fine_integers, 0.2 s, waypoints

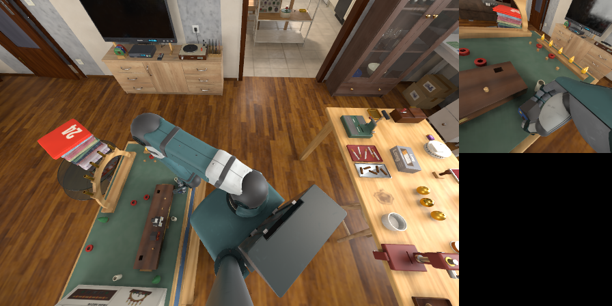R 386 181 794, -13 39 -91, 96 -17 -21, 37, tips 15 20 124, 24 73 125, 7 73 125. Base. Camera -9 131 1711, 38 -31 -87, -63 -77 0
38589,18127,79386,-21287,-17238,-2091,3750,1523,2039,12438,2375,7303,12505,652,7276,12516,0,0,0

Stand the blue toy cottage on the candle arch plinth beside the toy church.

38717,18230,79303,-20070,-20401,-1537,3751,1533,2031,12438,2373,7219,12552,653,7240,12538,7,0,-3
